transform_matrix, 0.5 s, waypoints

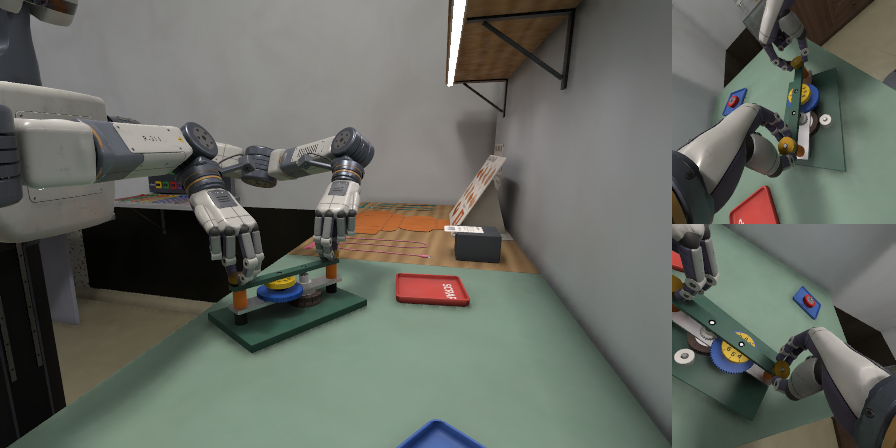R 511 -71 922, 0 0 -100, 86 -51 0, 23, tips 15 28 124, 24 65 125, 6 67 125, -10 40 62, -21 39 56. L 626 89 921, 0 -1 -100, 10 99 -1, 24, tips 15 -27 124, 24 -64 125, 6 -66 125, -9 -40 61, -21 -40 56. Base. Camera 781 -603 1121, -20 96 -20, 98 20 0
right matrix: 0.508 0.861 0.004 0.511 0.861 -0.508 -0.002 -0.071 0.001 0.004 -1.000 0.922; gripper: 0.023; thumb: 0.015 0.028 0.124; index: 0.024 0.065 0.125; middle: 0.006 0.067 0.125; ring: -0.010 0.040 0.062; little: -0.021 0.039 0.056
left matrix: -0.994 0.105 -0.004 0.626 0.105 0.994 -0.007 0.089 0.004 -0.007 -1.000 0.921; gripper: 0.024; thumb: 0.015 -0.027 0.124; index: 0.024 -0.064 0.125; middle: 0.006 -0.066 0.125; ring: -0.009 -0.040 0.061; little: -0.021 -0.040 0.056
base: 0.000 0.000 0.000

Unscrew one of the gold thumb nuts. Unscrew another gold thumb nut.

right matrix: 0.301 0.953 0.004 0.510 0.953 -0.301 -0.001 -0.071 0.000 0.004 -1.000 0.922; gripper: 0.008; thumb: 0.016 0.040 0.121; index: 0.023 0.061 0.123; middle: 0.006 0.060 0.123; ring: -0.010 0.041 0.057; little: -0.021 0.040 0.053
left matrix: -0.993 -0.122 0.003 0.627 -0.122 0.993 0.004 0.089 -0.004 0.003 -1.000 0.921; gripper: 0.008; thumb: 0.016 -0.041 0.120; index: 0.023 -0.059 0.123; middle: 0.006 -0.058 0.122; ring: -0.010 -0.041 0.057; little: -0.021 -0.040 0.052
